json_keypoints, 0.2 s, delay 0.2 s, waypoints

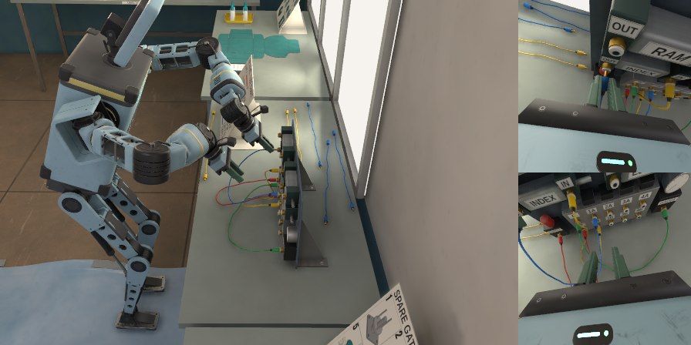R 504 -214 200, 64 -1 -77, -1 -100 0, 26. L 614 -40 199, 65 1 -76, 0 -100 0, 12. Base. Camera 546 -1534 1218, 2 80 -61, 100 -1 1
{"right": {"points": [426.9, -213.0, 291.8, 504.3, -191.1, 199.8, 503.7, -237.1, 199.9]}, "left": {"points": [536.0, -40.8, 291.0, 613.7, -56.2, 199.4, 613.6, -24.1, 199.5]}, "base": [0.0, 0.0, 0.000]}

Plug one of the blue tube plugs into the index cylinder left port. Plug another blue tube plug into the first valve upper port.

{"right": {"points": [426.0, -213.2, 291.0, 504.2, -191.1, 199.8, 503.8, -237.2, 199.9]}, "left": {"points": [542.6, -40.6, 290.7, 620.7, -50.3, 199.5, 620.6, -30.0, 199.5]}, "base": [0.2, 0.2, 0.000]}
